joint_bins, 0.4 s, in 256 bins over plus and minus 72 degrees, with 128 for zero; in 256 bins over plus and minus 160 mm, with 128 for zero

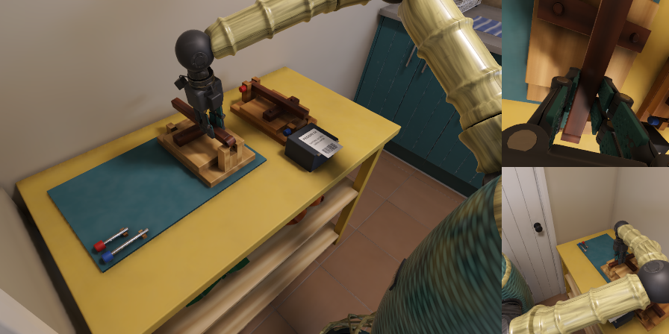R joints 122 30 56 98 112 79 65, 761 -129 137, -1 -16 -99, -13 -98 16, 26. Torso joints 531. Base. Camera 278 367 670, 40 -58 -71, -80 -60 4

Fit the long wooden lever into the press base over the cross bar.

125 136 130 131 128 118 126 1 128 128 128 128
